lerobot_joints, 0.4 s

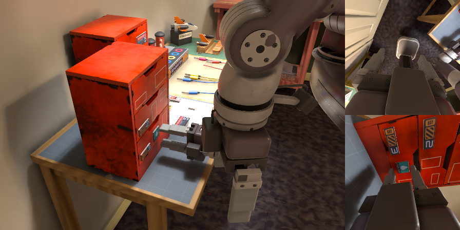R joints -19 71 51 69 43 -97 -83, 501 -200 85, 91 -41 -3, 3 -1 100, 44. L joints -5 17 16 110 0 36 5, 413 157 271, 0 0 -100, 0 -100 0, 94. Torso joints 825. Base. Camera 513 440 591, -4 -83 -56, -100 6 -1
{"right_j1.pos": -18.6, "right_j2.pos": 71.1, "right_j3.pos": 51.3, "right_j4.pos": 68.7, "right_j5.pos": 42.9, "right_j6.pos": -96.6, "right_j7.pos": -82.6, "right_grip.pos": 47, "left_j1.pos": -5.2, "left_j2.pos": 17.2, "left_j3.pos": 16.4, "left_j4.pos": 110.2, "left_j5.pos": 0.0, "left_j6.pos": 36.3, "left_j7.pos": 5.2, "left_grip.pos": 100, "t1.pos": 825.0, "forward.pos": 0.0, "left.pos": 0.0, "turn_left.pos": 0.0}

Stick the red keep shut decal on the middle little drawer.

{"right_j1.pos": -13.9, "right_j2.pos": 57.8, "right_j3.pos": 56.2, "right_j4.pos": 83.5, "right_j5.pos": 35.0, "right_j6.pos": -88.9, "right_j7.pos": -78.4, "right_grip.pos": 66, "left_j1.pos": -5.2, "left_j2.pos": 17.2, "left_j3.pos": 16.4, "left_j4.pos": 110.2, "left_j5.pos": 0.0, "left_j6.pos": 36.3, "left_j7.pos": 5.2, "left_grip.pos": 100, "t1.pos": 825.0, "forward.pos": 0.0, "left.pos": 0.0, "turn_left.pos": 0.0}
